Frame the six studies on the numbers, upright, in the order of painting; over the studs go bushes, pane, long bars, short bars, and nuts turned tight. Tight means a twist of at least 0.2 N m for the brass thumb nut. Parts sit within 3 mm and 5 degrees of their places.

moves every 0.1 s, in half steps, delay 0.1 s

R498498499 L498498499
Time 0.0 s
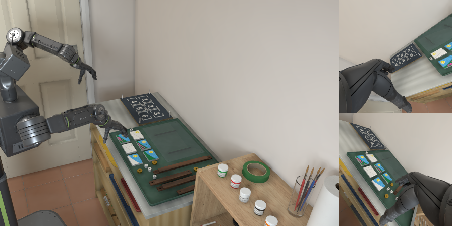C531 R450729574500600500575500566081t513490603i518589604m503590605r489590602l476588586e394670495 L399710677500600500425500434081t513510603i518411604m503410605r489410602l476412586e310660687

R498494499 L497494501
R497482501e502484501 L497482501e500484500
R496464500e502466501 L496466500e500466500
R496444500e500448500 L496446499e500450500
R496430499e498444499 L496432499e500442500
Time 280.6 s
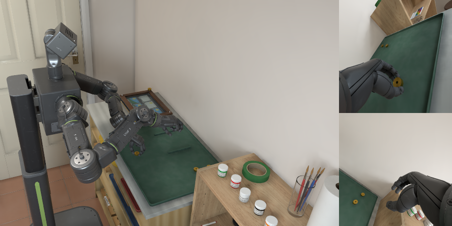C531 R518707559539591515584458533029t513519605i520560605m505560605r492534555l482532550e439697485 L472773610501600499400501508019t513477604i520446605m505446605r492466548l482466544e424722684

L454498682501444503500e477378611
L454490682501444503500e470368600
L454478682501444503500e455376594
L454464682501442503500e432400594
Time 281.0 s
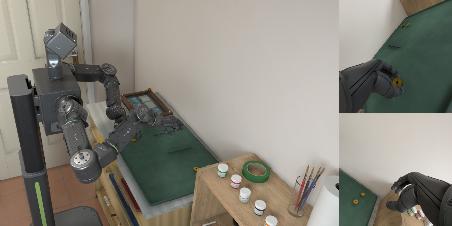C531 R518707559539591515585458533029t513519605i520560605m505560605r492534555l482532550e439697485 L466773634501600500402501482019t513477604i520446605m505446605r492466548l482466543e421708698

L455452680501442503500e411424592
L452454681502442501500e393444590
L453462679502444501500e383460581
L453476679502444501500e375470574
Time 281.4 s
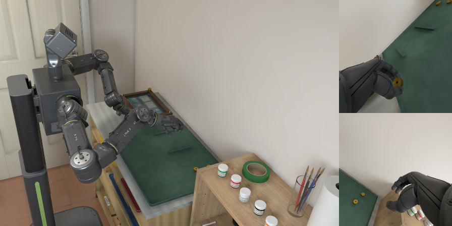C531 R518707559539591515584458533029t513519605i520560605m505560605r492534555l482532550e439697485 L459765666500600500413500450019t513477604i520446605m505446605r492466548l482466543e404693716

L455488680500444500500e376482560
L455496680500444500500e379490548
L454500682500444500500e385492537
L452500681502444501500e393494527
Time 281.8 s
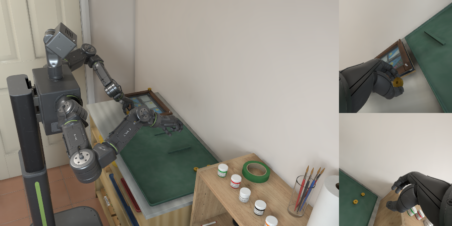C531 R518707559539591515585458533029t513519605i520560605m505560605r492534555l482532550e439697485 L452764693500600499432500427019t513477604i520446605m505446605r492466548l482466543e384691724

L452500681502444501500e405494519
L453498679502444501500e416498513
L453498679502444501500e431498508
L453498679502444501500e445500504
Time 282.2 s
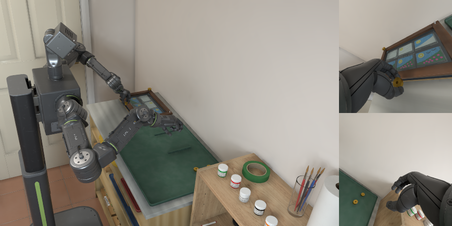C531 R518707559539591515584458533029t513519605i520560605m505560605r492534555l482532550e439697485 L445764721500600499457499410019t513477604i520446605m505446605r492466548l482466543e370690727

L453500677502444501500e461500502
L456502670502446501500e478502500
L460506654502452501500e489500500
L467516618503464499500
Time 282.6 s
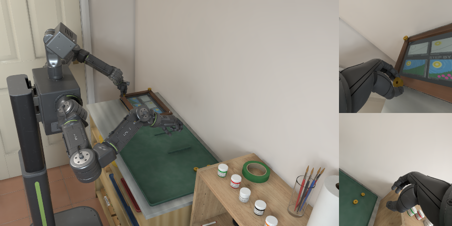C531 R518707559539591515584458533029t513519605i520560605m505560605r492534555l482532550e439697485 L438765748500600499485499401019t513477604i520446605m505446605r492466548l482466543e365690727

L476526579503476499500
L486524542503486499500
Lt499489497i499506499m500504499r500499499l500499499
hold
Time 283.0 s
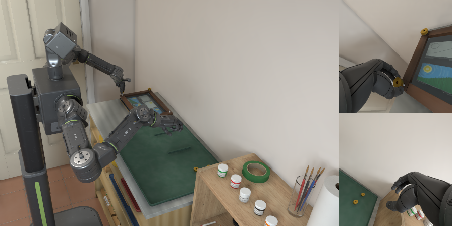C531 R518707560539591515584458533029t513519605i520560605m505560605r492534555l482532550e439697485 L435768758500600500496500400019t513477604i520446605m505446605r492466548l482466543e365691727

hold
hold
Lt502489497m500505498r500499500
hold
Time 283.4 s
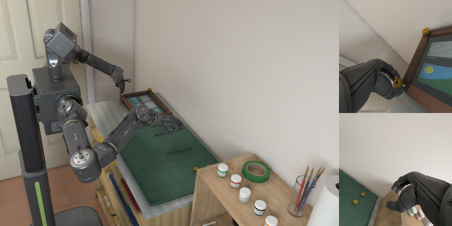C531 R518707559539591515585458533029t513519605i520560605m505560605r492534555l482532550e439697485 L435768758500600500496500400019t511477604i520446606m505446605r492465547l482465542e366691727

L501500498
L501500496
hold
L499498497
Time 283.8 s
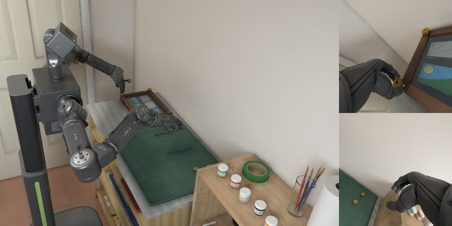C531 R518707559539591515585458533029t513519605i520560605m505560605r492534555l482532550e439697485 L436769758500600500496500400019t512477604i520446606m505446605r492464547l482465542e366691727

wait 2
L498502499
L498506499
L498512499
L496514499
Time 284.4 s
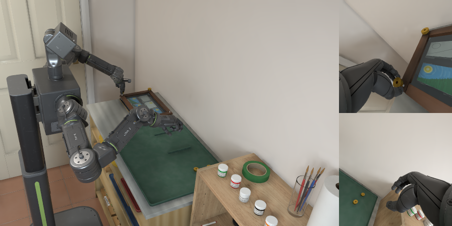C531 R518707559539591515585458533029t513519605i520560605m505560605r492534555l482532550e439697485 L435769758500600500496500400019t512477604i520446606m505446605r492464547l482465542e366691727

hold
hold
L498502499
L498500499
